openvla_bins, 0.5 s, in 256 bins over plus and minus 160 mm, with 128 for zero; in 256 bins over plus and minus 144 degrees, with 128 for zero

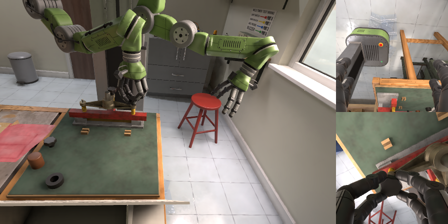R -136 -53 678, -9 83 55, -93 -28 26, 13, tips 19 -15 146, 18 14 146, -18 14 146, -18 -15 146. L 230 -39 754, -48 75 45, 11 56 -82, 126, tips 18 74 147, 18 -74 147, -18 -74 147, -18 74 147. Base. Camera 487, 12 -83 -55

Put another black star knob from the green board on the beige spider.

129 127 129 122 176 159 0 128 128 128 128 128 128 128 128 127 128 128 128 128 128 128 128 128 128 255 128 128 128 128 128 128 128 128 128 128 128 128 128 128 128
